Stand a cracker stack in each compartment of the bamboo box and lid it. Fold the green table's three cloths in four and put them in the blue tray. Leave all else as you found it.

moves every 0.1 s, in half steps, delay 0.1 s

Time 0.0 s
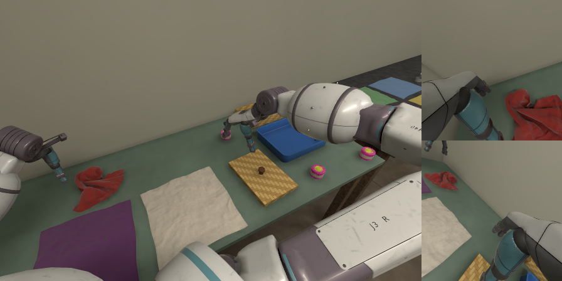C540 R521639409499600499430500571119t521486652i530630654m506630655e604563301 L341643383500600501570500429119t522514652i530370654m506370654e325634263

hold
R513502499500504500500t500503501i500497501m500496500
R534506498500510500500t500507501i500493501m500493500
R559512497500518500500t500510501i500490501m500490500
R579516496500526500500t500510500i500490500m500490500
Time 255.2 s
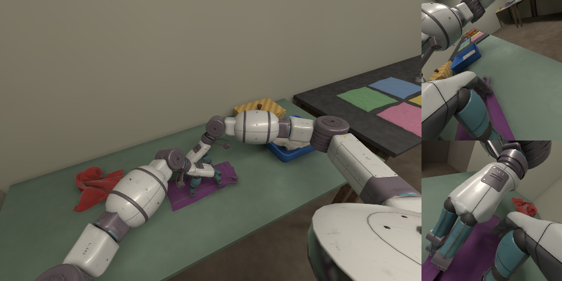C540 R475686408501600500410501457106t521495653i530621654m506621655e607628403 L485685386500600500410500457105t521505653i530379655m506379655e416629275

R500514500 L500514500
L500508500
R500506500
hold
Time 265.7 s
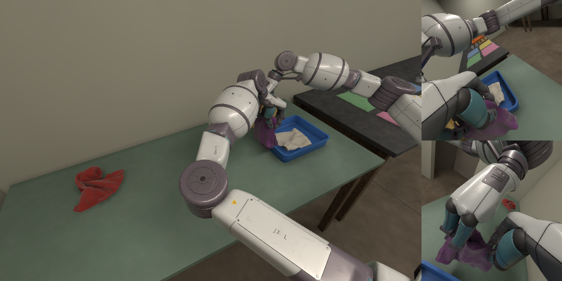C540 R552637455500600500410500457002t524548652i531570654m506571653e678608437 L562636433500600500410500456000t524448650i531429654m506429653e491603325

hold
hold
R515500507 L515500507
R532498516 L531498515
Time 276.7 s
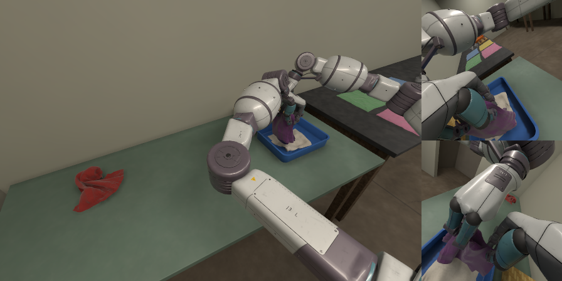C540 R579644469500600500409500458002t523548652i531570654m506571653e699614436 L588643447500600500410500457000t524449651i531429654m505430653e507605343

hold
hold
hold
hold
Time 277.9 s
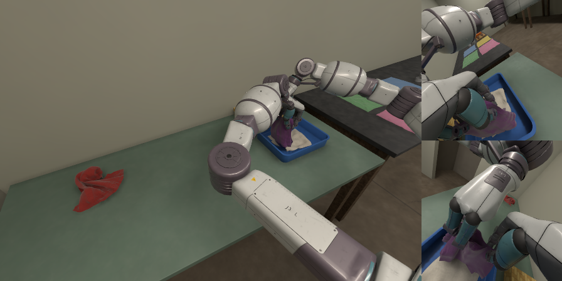C540 R579651469495600498409494458002t523548652i531570654m506571653e700618435 L588650447495600498410495457000t524449651i531429654m505430653e507606344

R530530512494500513500 L530528512495500511500
R532528516495500511500 L532528513495500511500
R531528515494498510500e530516491 L532526516495500511500
R532526516494500510500 L532526516495500511500
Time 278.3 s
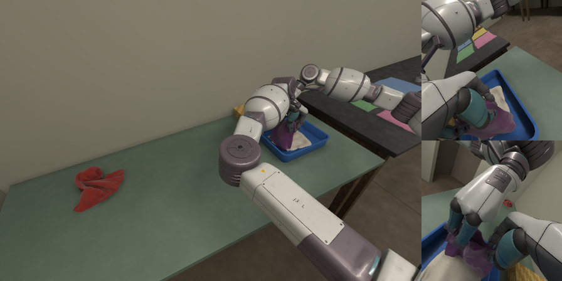C540 R584657472487599494410486458002t523548651i531570654m506571653e707623433 L593656450487599494411486458000t524449651i531429654m505430653e514605350

R534526514496500509500 L534526514496500509500
R534526514496500509500 L534524514496500509500
R532526516495500508500 L531526515496500509500e540496526
R532526516496500507500 L532526516497502508500e544494528
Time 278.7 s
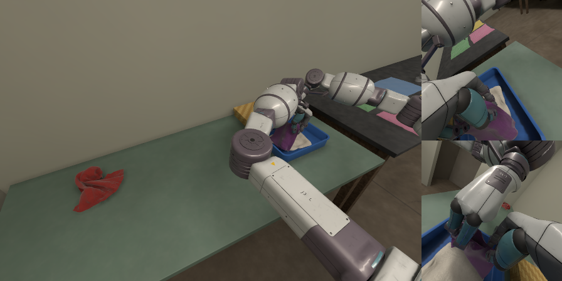C540 R591663474480597491412478459002t523548651i531570654m506571653e713627431 L600661453480598490412478458000t523449651i531429654m505430653e523604356

R532528516497500508500 L532526516497500508500
R531528515497500508500 L532526513497500508500
R529530514496500507500 L529528514497500508500
R529530514496500507500 L529530514497500508500
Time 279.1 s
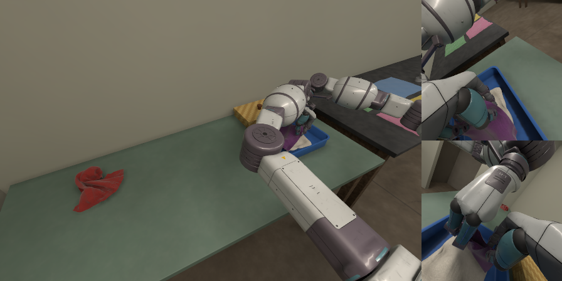C540 R597668478474596488413472459002t523548651i531570654m506571653e718631429 L606667456475596488413472459000t523449651i531429654m505430653e531604361

R527528513496500507500 L527530513497500508500e540522523
R526526512498500506500e514506493 L526526512497500505500e533534519
R518520509500500504500 L521520509498500503500e528526516
R513514506498500503500 L513514506500500504500
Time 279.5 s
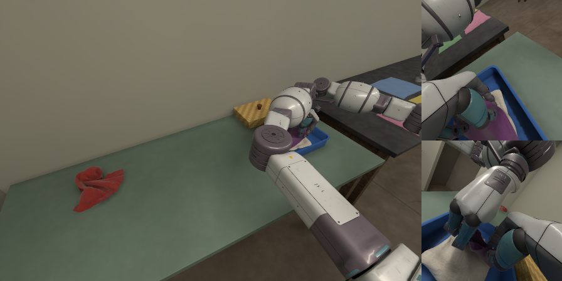C540 R603674480470594486415467460002t523548651i531570654m506571653e721634427 L612673458470594485415467460000t523449651i531429654m505430653e540609366

L506508502
hold
R500498500
hold
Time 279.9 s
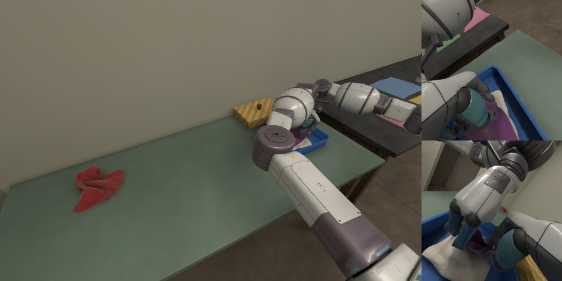C540 R604675481469594485415466460002t523548651i531570654m506571653e722634427 L613674459469594485415465460000t523449651i531429654m505430653e542610367

hold
R503504502 L503504502
R505510503 L505510503
R507516504 L509516504
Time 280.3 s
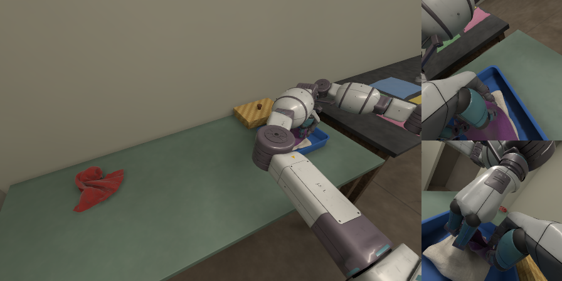C540 R604676481469594485415466460002t523548651i531570654m506571653e722634427 L613675459469594486415466460000t523449651i531429654m505430653e543610367

R509516504 L509516504
R509514504 L509514504
R508510503 L505510503
hold
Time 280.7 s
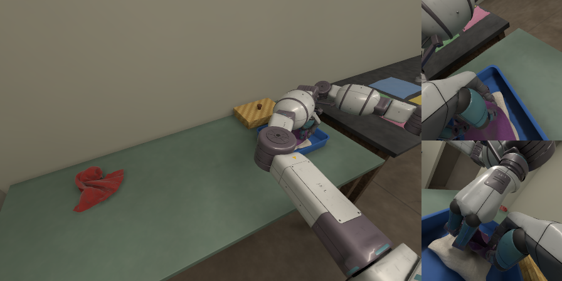C540 R606679482469594485415466460002t523548651i531570654m506571653e723636426 L615678460469594485415466460000t523449651i531429654m505430653e544612368

L500502500
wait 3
Rt500517494
Rt500509497i499493497m500499499 Lt500493497i499507497m501499499
Rt499494501i499506500m500508501 Lt498509501i499495500m500491501
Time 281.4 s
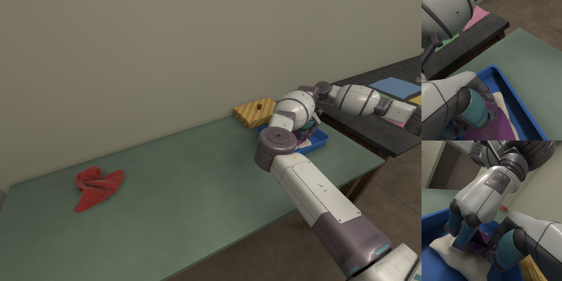C540 R606679482469594485415466460002t523548652i531570654m506571653e723636426 L615678460469594486415466460000t523449651i531429654m506430653e545613368

Rt498484501i499515500m500514501 Lt498519503i499486501m500485502
Rt498482502i499516501m500514502 Lt498522503i500484501m500487502
Rt499487501i500511501m500508501 Lt499514502
Rt500495500i500503500 Lt500505500i500497500m500498500
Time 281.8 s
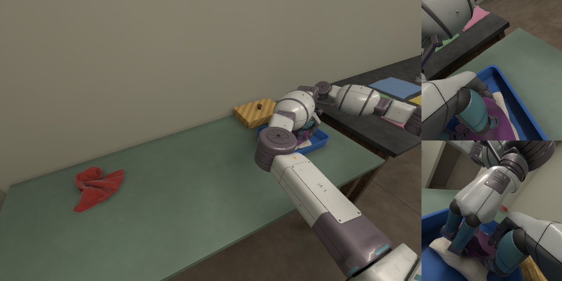C540 R606679482469594485415466460032t521533653i530584655m506585655e723636426 L615678460469594486415466460032t521468653i530416655m506415655e545613368

Rt500499500
hold
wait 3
R507500504 L507498504
R515498507501500498500 L516496508501500498500
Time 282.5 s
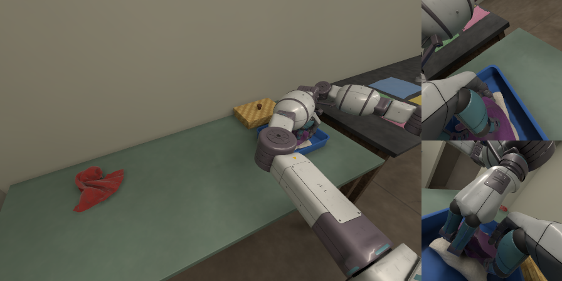C540 R606679482469594485415466460035t521530653i530585654m506586655e723636426 L615678460469594486415466460035t521470653i530414655m506414655e545613368

R524492511 L527490513500500496500
R527486513502500497500 L532484513500500496500
R526480512503500495500 L526474512503500495500
R518474509503500492500 L516464508505500492500e498484499
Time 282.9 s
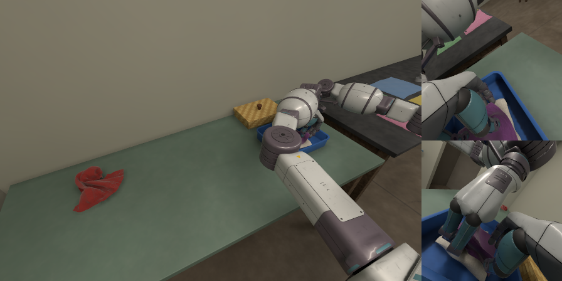C540 R611677484470595487414468460035t521530653i530585654m506586655e724635426 L621676463471595486414468460035t521470653i530414655m506414655e549613370

R511466505503500492500 L506458502506500490500
R503462502504500491500e501472503 L499458497505500489500
R500462500504500491500 L490460494504500491500
R496462500504500491500 L486462489503500492500
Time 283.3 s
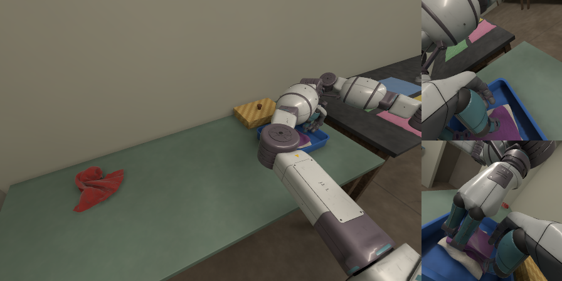C540 R613670485476597489413474459035t521530653i530585654m506586655e725631426 L622667463478597490412476459035t521470653i530414655m506414655e547610369

R491464499504500493500 L479464484504500493500
R487464499504500493500 L475470479503500492500
R483464496503500492500 L474470478503500492500e455490478
R482466495503500492500 L475470479503500492500
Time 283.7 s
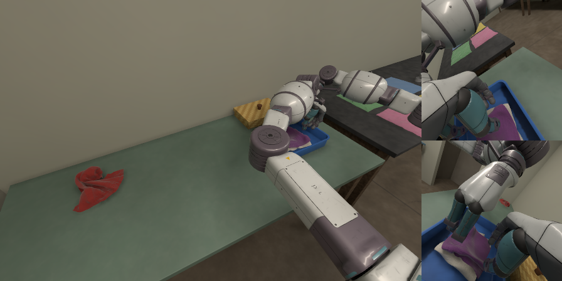C540 R612663485482598492411480459035t521530653i530585654m506586655e723627427 L618660459483598492411481458035t521470653i530414655m506414655e538609365

R482468495503500492500 L474470481503500492500
R482468495503500492500 L474472481502500494500
R481466497505500492500 L475472479502500494500
R481466497504500493500 L475470479503500492500
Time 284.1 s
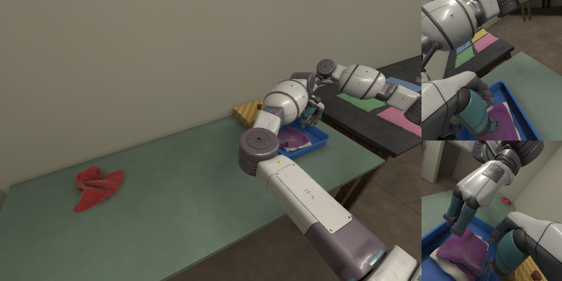C540 R608656485487599494410486458035t521530653i530585654m506586655e719624429 L613654455488599495410487458035t521470653i530414655m506414655e530607361

R483468496504500493500 L474472481503500492500
R484470495503500492500e483478508 L478474483502500494500e471490479
R488478497 L484480488500500496500e478490483
R491484499502500497500 L490486489
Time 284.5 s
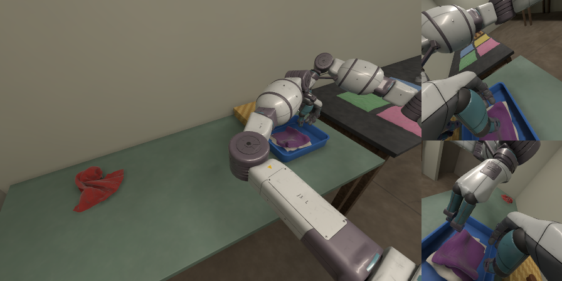C540 R605649484493600496410492458035t521530653i530585654m506586655e715620431 L608648452493600497410492458035t521470653i530414655m506414655e522607356

R497492501 L493494496501500498500
hold
hold
hold
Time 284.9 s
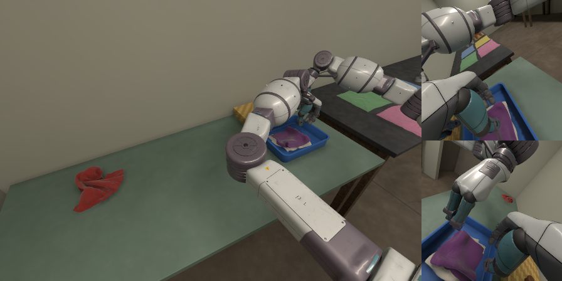C540 R604648484494600497410493458035t521530653i530585654m506586655e714618431 L607647451494600497410493458035t521470653i530414655m506414655e520606354

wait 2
B501502500
B503505500
B505509500
B507513500
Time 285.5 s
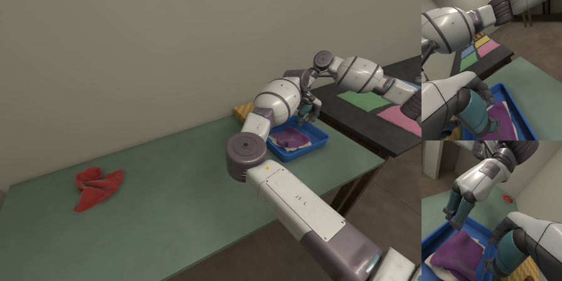C540 R604648484493600497410493458035t521530653i530585654m506586655e713618431 L607647451494600497410493458035t521470653i530414655m506414655e519606354

B509516500
B510519500
L500500500 B512523499
B514526499
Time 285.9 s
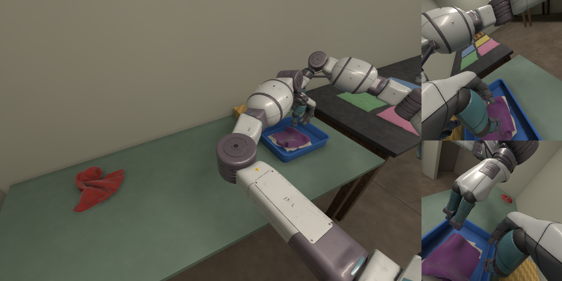C540 R596648483494600497410493458035t521530653i530585654m506586655e705618430 L599647450494600497410493458035t521470653i530414655m506414655e512606353

B516529499
B517531500
B518533500
B519535500
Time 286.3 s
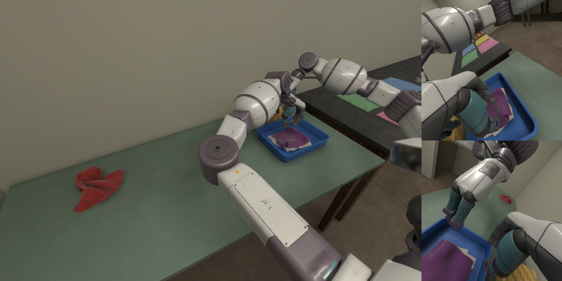C540 R583648481494600497409493458035t521530653i530585654m506586655e692618429 L586647448494600497410493458035t521470653i530414655m506414655e498606352

B520537499
B520538499
B521539500
B522540500
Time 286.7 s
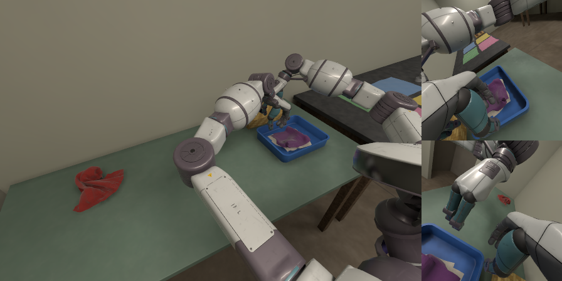C540 R566648479494600497409493458035t521530653i530585654m506586655e675618426 L569647446494600497410493458035t521470653i530414655m506414655e481606350

B522540499
B522540499
B521539500
B521539500
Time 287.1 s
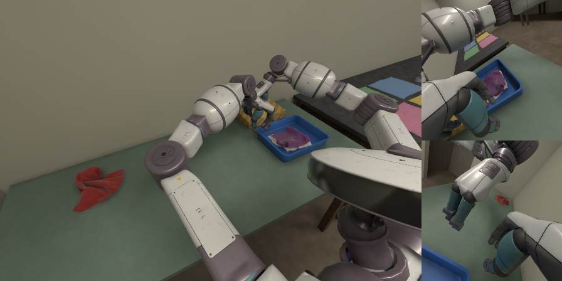C540 R547648477494600497409493458035t521530653i530585654m506586655e656618424 L550647444494600497409493458035t521470653i530414655m506414655e462606348

B520538499
B520537499
B519535500
B518533500
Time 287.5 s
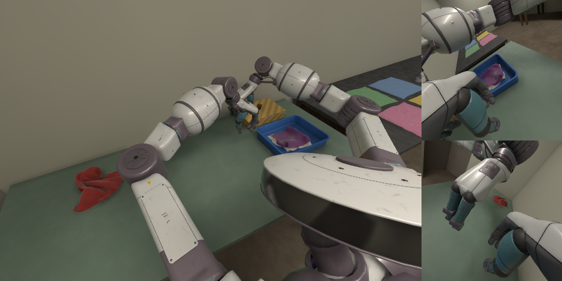C540 R529648475494600497409493459035t521530653i530585654m506586655e639618422 L532647442494600497409493458035t521470653i530414655m506414655e444606346

B517530499
B515528499
B513525500
B512522500
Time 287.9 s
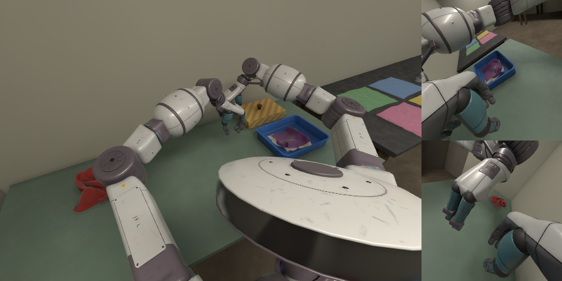C540 R515648473494600497409493459035t521530653i530585654m506586655e624618420 L517647440494600497409493458035t521470653i530414655m506414655e429606344

B511519500
B509515500
B506512500
B504508500
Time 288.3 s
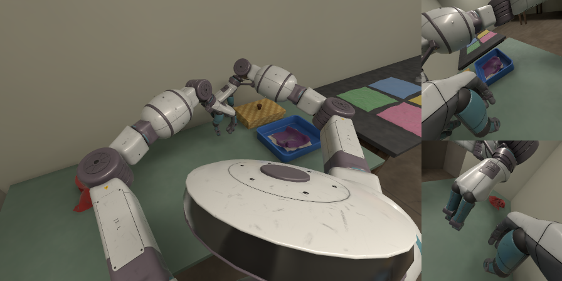C540 R505648472494600497409493459035t521530653i530585654m506586655e614618419 L508647439494600497409493458035t521470653i530414655m506414655e420606343

B502505499
hold
L502500501
hold
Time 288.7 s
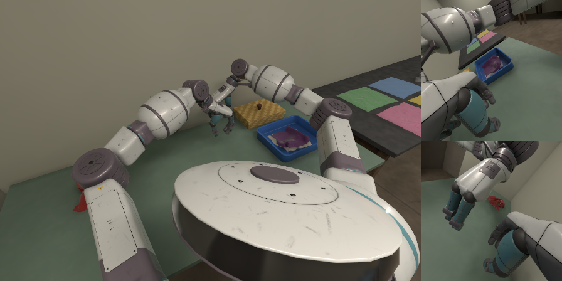C540 R503648472494600497409493459035t521530653i530585654m506586655e612618418 L506647439494600497409493459035t521470653i530414655m506414655e417606343

hold
hold
R484498492t500499500i500502500m500501499 L479500489500496500500t500501500i500499500m500499500
R465498485t500495500i500505500m500504499 L457500477500492500500t500504500i500496500m500496500
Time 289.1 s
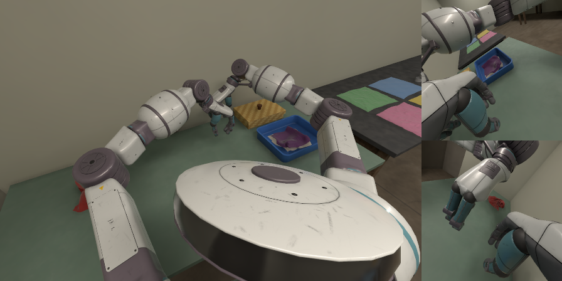C540 R503648472494600497409493459035t521530653i530585654m506586655e612618418 L506647439494600497409493459035t521470653i530414655m506414655e418606343

R442498475501500498500t500492500i500508500m500508500 L430498465501486498500t500508500i500492500m500492500e434500448
R427496470502500497500t500490500i500510500m500510500 L417496456502482497500t500510500i500490500m500490500e422494433
R422496466t500491500i500509500m500509500 L408496451501482498500t500510500i500491500m500491500e422498429
R423494465501502498500 L408496451501482498500i500494500m500494500e428500427
